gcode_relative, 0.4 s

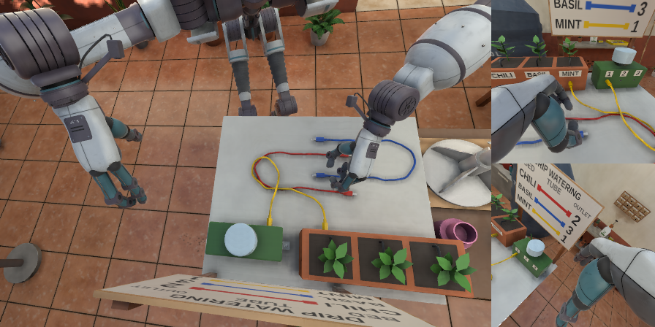R 645 -345 347, 0 0 -100, 100 0 0, 119, tips 21 -14 152, 30 130 154, 6 130 155. L 670 107 75, -6 -54 -84, -99 11 0, 13, tips 24 -35 134, 26 -82 135, 9 -54 93. Base. Camera 865 -82 792, -36 -7 -93, 17 98 -14

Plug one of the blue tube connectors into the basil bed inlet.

T2 G91 G1 X-3.6 Y23.1 Z-30.0 A-1.6 B-0.5 C-7.3 S13.0
